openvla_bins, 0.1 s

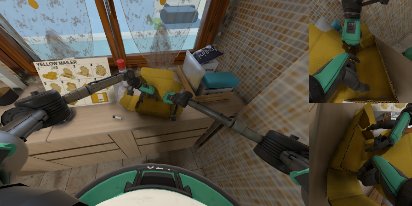R 109 2 689, 34 22 91, -85 -35 40, 0, tips 13 41 123, 17 52 124, 6 45 63, -10 43 56, -22 42 51. L -34 -16 681, 1 62 78, -100 7 -4, 55, tips 15 1 125, 15 -95 126, 6 -43 74, -10 -40 66, -21 -39 59. Base. Head 3 50. Camera 578, 0 -64 -77

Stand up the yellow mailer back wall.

128 128 128 128 128 128 0 128 128 128 128 128 128 128 128 128 128 128 128 128 128 128 128 125 124 129 121 119 145 128 128 128 128 128 128 128 128 128 128 128 128 128 128 128 128 128 128 128 128
